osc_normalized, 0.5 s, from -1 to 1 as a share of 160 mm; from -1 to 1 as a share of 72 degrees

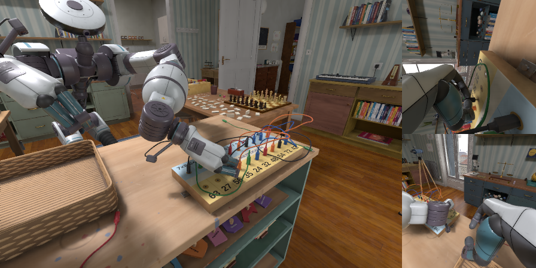R 767 -317 226, 0 47 -88, 100 -2 0, 11, tips 24 36 133, 26 81 135, 9 54 92. L 1002 -53 62, 28 75 -61, -95 31 -6, 0, tips 24 -44 133, 28 -70 135, 9 -56 78. Camera 1193 -467 372, -53 74 -41, 82 58 -2

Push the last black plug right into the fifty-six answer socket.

[0.000, 0.000, 0.000, 0.000, 0.000, 0.000, 0.82, 0.000, 0.000, 0.000, 0.000, 0.000, 0.000, 0.000, 0.000, 0.000, 0.000, 0.005, -0.057, 0.000, 0.000, 0.000, 1.00, 0.000, 0.000, 0.000, 0.000, 0.000, 0.000, 0.000, 0.000, 0.000]
